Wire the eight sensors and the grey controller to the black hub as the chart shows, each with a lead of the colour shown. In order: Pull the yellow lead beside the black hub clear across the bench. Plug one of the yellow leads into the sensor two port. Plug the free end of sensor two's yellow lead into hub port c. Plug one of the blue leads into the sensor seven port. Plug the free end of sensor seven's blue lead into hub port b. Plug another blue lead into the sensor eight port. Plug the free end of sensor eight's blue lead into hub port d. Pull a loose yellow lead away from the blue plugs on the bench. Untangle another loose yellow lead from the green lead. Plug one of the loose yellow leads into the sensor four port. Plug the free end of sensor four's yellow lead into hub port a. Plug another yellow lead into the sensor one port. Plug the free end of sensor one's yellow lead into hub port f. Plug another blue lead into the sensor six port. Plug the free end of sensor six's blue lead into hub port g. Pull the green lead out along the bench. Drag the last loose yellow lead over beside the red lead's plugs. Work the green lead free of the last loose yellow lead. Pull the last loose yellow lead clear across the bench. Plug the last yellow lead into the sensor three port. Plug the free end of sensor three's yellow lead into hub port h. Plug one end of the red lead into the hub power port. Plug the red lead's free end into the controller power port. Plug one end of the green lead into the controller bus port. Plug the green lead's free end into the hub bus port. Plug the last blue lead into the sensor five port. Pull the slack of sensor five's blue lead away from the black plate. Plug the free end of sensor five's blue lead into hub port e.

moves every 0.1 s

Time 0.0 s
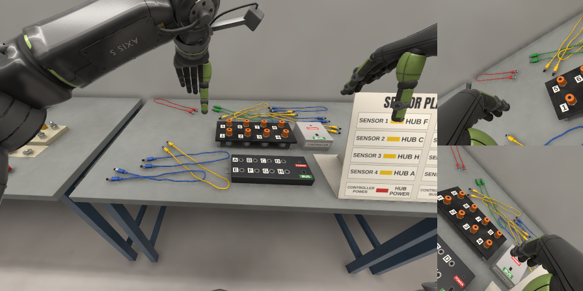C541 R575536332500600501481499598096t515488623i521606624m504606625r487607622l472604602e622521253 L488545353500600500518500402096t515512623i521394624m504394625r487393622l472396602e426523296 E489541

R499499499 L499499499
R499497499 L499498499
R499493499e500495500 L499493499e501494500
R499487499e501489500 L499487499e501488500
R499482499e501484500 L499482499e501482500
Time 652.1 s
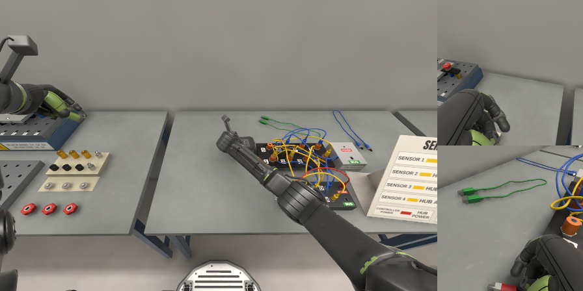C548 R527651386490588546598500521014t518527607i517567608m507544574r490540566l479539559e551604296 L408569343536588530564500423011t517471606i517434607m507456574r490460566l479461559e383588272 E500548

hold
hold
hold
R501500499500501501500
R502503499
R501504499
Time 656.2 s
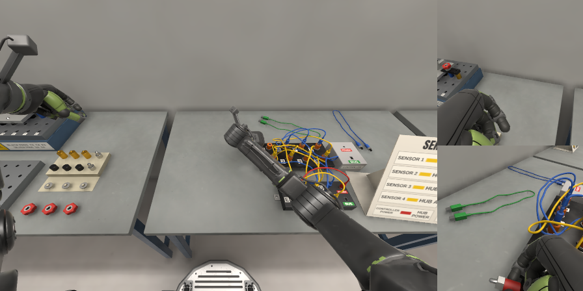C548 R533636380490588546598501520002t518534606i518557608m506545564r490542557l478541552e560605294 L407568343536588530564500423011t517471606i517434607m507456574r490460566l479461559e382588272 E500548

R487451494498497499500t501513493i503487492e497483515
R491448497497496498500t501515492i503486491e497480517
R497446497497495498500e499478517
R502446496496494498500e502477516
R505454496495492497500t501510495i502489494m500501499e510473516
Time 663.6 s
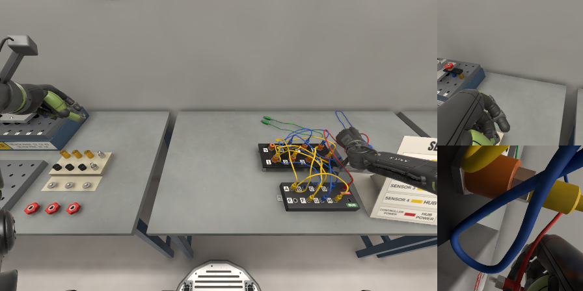C548 R645632375585541534463500593003t519534606i519557608m506546562r490543555l478542550e620564276 L407568343536588530564500423011t517471606i517434607m507456574r490460566l479461559e382588272 E500548

hold
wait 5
R499498499
hold
R499498499
hold
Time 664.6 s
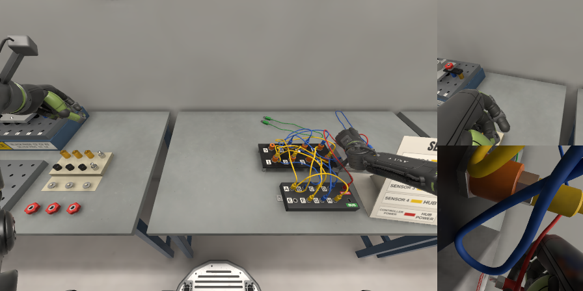C548 R644632375584541534463500593003t519534606i519557608m506546562r490543555l478542550e620564276 L407568343536588530564500423011t517471606i517434607m507456574r490460566l479461559e382588272 E500548

hold
R500500500
R500502500
R500503500
R500503499
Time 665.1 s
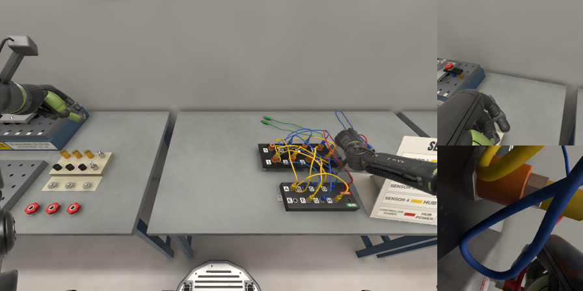C548 R645633376584541534463500593003t519534606i519557608m506546562r490543555l478542550e619565277 L407568343536588530564500423011t517471606i517434607m507456574r490460566l479461559e382588272 E500548

R500503499
R500503499
R500503498
R500502498500499499500t501509496i502490495
Rt501510495i502489494m500500501
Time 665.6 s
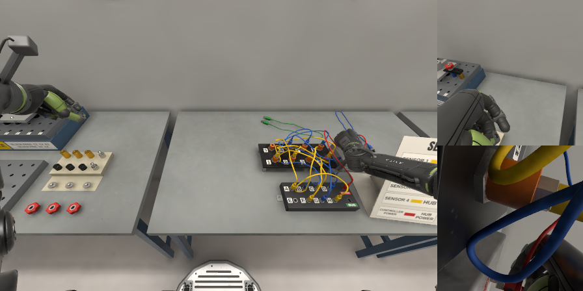C548 R645634376585540535462500593002t518534606i519557608m506546562r490543555l478542550e619565277 L407568343536588530564500423011t517471606i517434607m507456574r490460566l479461559e382588272 E500548

R500502498500500500500t501512495i502487493
Rt501513494i502486492
Rt502515493i503485491
R500500498t502515492i503484490
R501497498
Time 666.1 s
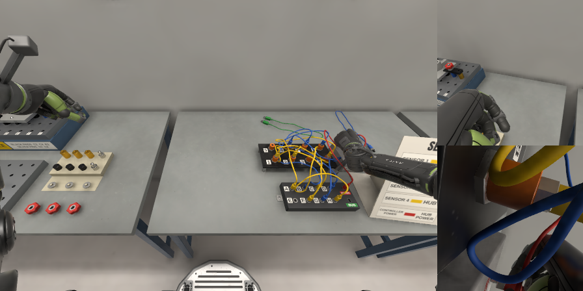C548 R645634376585541534462500593002t517535606i519557608m506546563r490543555l478542550e619565277 L407568343536588530564500423011t517471606i517434607m507456574r490460566l479461559e382588272 E500548

R501495498
R500495499t502513494i502486492m500500499
Rt501508496i501491495
Rt501507497i500492496
hold
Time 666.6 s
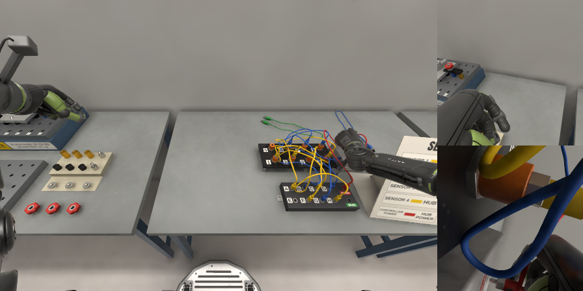C548 R645633376585541534462500593002t517534606i518557609m506546562r490543555l478542550e620565277 L407568343536588530564500423011t517471606i517434607m507456574r490460566l479461559e382588272 E500548

hold
hold
hold
R500501499
R500503499
R499503499
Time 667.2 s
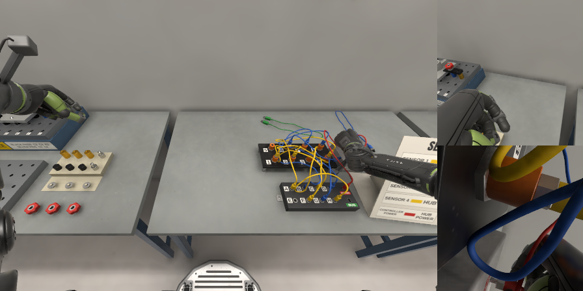C548 R645634376585541534462500593003t517534606i518557609m506546562r490543555l478542550e619565277 L407568343536588530564500423011t517471606i517434607m507456574r490460566l479461559e382588272 E500548

R499503499
hold
Rt501509496i502490495m500500501
Rt501511495i502488494
Rt502512494i503487493
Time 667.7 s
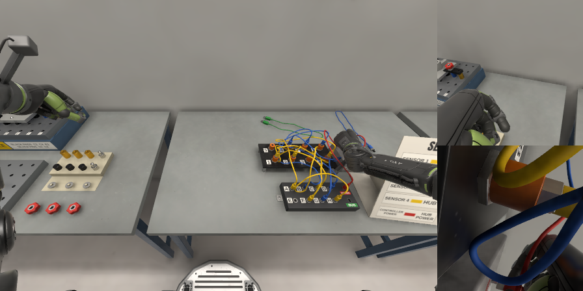C548 R645634376585540535462500593002t517534606i518557609m506545563r490543555l478542550e619566277 L407568343536588530564500423011t517471606i517434607m507456574r490460566l479461559e382588272 E500548

Rt502516492i503484490r500500501l501500501
R501501497t503523486i505478484
R502502495i505478483
Rt504523485i505477483
R501504496
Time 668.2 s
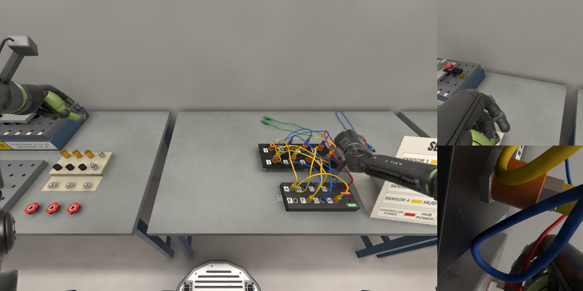C548 R645634376585541535462499593001t517536606i518557608m506546563r490543556l478542551e619566277 L407568343536588530564500423011t517471606i517434607m507456574r490460566l479461559e382588272 E500548

R501506497r500500499
R500509497
R500511497
R500513497
R500513497
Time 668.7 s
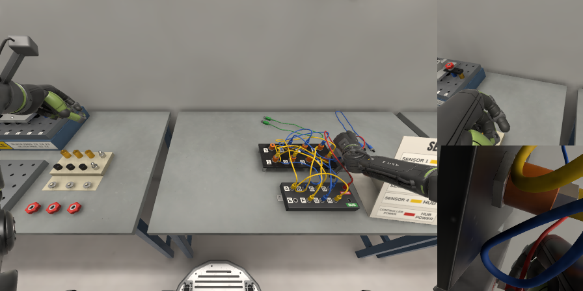C548 R645636376585540535463499593001t516536606i518557608m506546563r490543556l478542551e619567278 L407569343536588530564500423011t517471606i517434607m507456574r490460566l479461559e383588272 E500548

R501513496
hold
hold
R501506497
R501503497t504518489i504481487m500499501r500499501l500500501
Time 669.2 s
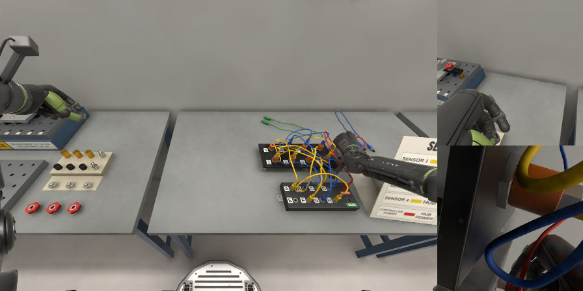C548 R645636376585541535463499593001t516536606i518557608m506545563r490543556l478542551e619568278 L407569343536588530564500423011t517471606i517434607m507456574r490460566l479461559e383588272 E500548

R501503497t503507497i502492494m500499505l501498504
Rt501496500i500504498m500497509r500496506l501498506
Rt501493502i499508499m500499508r500498506l500499504
R500503497t501492502i499508500m500499504l500500502
Rt500494501i499505501m500500503r500499503l500500502
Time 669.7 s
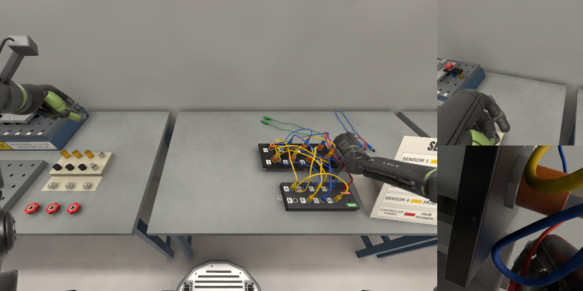C548 R645637375585541534462500593011t518528607i518566607m506543572r490540563l479540557e619568277 L407568343536588530564500423011t517471606i517434607m507456574r490460566l479461559e382588272 E500548

Ri500501500m500500503r500500502
R500498499t499493499i499503500m500501503r500500502l500500502
R497495498m500501503r500500502
R494491496t499495499m500501503r500500502l500499501
R491487495i500501500m500501500
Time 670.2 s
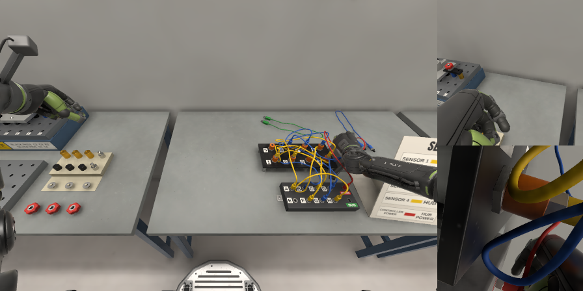C548 R643635374585541534462500593021t517521606i517569608m506544576r490540566l478539559e619566276 L407568343536588530564500423011t517471606i517434607m507456574r490460566l479461559e382588272 E500548

R490484494m500500499e505489496
R489483494t500501500
R489483494
R488484495t500502500
R489485495
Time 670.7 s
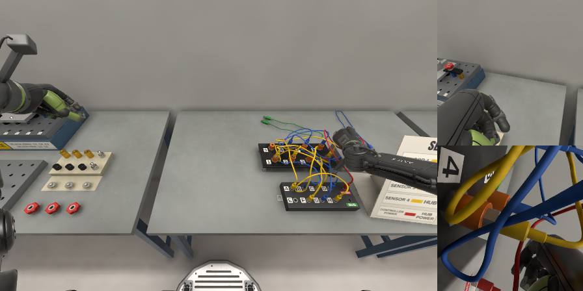C548 R637626372585541535462500593019t517523606i517569608m506543574r490540566l478539559e622561273 L407568343536588530564500423011t517471606i517434607m507456574r490460566l479461559e382588272 E500548

R491488495t500501500
R493491496t500501500
R496495497
hold
hold
Rt501500501
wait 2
R499499499
hold
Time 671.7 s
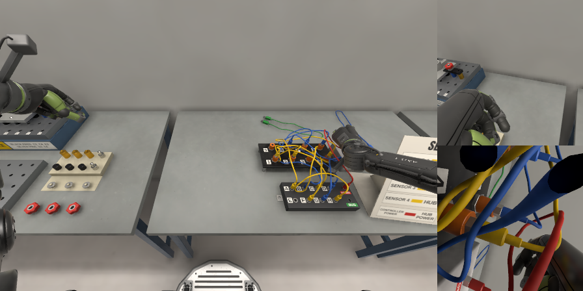C548 R634623371585541535462500593017t517525607i517569608m506543574r490540566l478539559e623559271 L407568343536588530564500423011t517471606i517434607m507456574r490460566l479461559e382588272 E500548

Rt499500500
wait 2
R503495500t498487503i498511504
R508491501t497479511i499515512
R512488503t496475513i499512511
R512486504t497483508i500508507
R512484504t498493502
